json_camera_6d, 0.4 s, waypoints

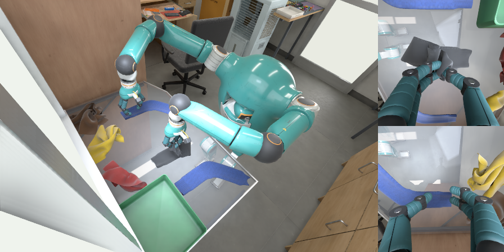R -260 -79 843, -12 61 78, -76 45 -47, 34, tips 0 -26 145, 12 25 147, -12 25 146. L -69 79 766, -17 63 76, -80 36 -48, 0, tips 0 7 146, 12 -6 146, -12 -6 147. Base. Camera 1574, 12 -61 -78
{"right": {"position": [-0.260, -0.079, 0.843], "rotation": [0.639, 0.652, -0.407, -0.759, 0.450, -0.471], "gripper": 0.034, "thumb": [0.000, -0.026, 0.145], "index": [0.012, 0.025, 0.147], "middle": [-0.012, 0.025, 0.146]}, "left": {"position": [-0.069, 0.079, 0.766], "rotation": [0.579, 0.683, -0.445, -0.798, 0.364, -0.480], "gripper": 0.000, "thumb": [0.000, 0.007, 0.146], "index": [0.012, -0.006, 0.146], "middle": [-0.012, -0.006, 0.147]}, "base": [0.000, 0.000, 0.000]}

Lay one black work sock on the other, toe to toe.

{"right": {"position": [-0.260, -0.079, 0.843], "rotation": [0.639, 0.653, -0.407, -0.759, 0.450, -0.471], "gripper": 0.034, "thumb": [0.000, -0.026, 0.145], "index": [0.012, 0.025, 0.146], "middle": [-0.012, 0.024, 0.146]}, "left": {"position": [-0.041, 0.061, 0.772], "rotation": [0.577, 0.684, -0.445, -0.767, 0.269, -0.582], "gripper": 0.000, "thumb": [0.000, -0.019, 0.131], "index": [0.012, 0.012, 0.137], "middle": [-0.012, 0.014, 0.137]}, "base": [0.000, 0.000, 0.000]}
